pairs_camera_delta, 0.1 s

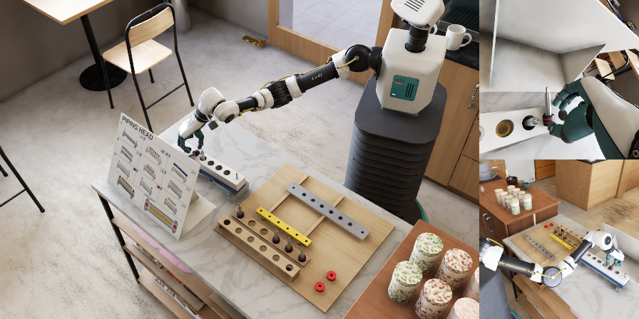R -175 -45 1757, 10 67 73, -97 22 -8, 28, tips 15 25 124, 23 68 125, 6 68 125, -10 41 63, -22 40 57. Base. Camera 2160, -6 -69 -73

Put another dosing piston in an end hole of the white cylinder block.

position x=+10 y=-7 z=-32 grip=-1 thumb thumb_x=+0 thumb_y=+1 thumb_z=+0 index index_x=+0 index_y=+1 index_z=+0 middle middle_x=+0 middle_y=+0 middle_z=+0 ring ring_x=+0 ring_y=+0 ring_z=+2 little little_x=+0 little_y=+0 little_z=+2 | base forward=+0 left=+0 turn_left=+0.0
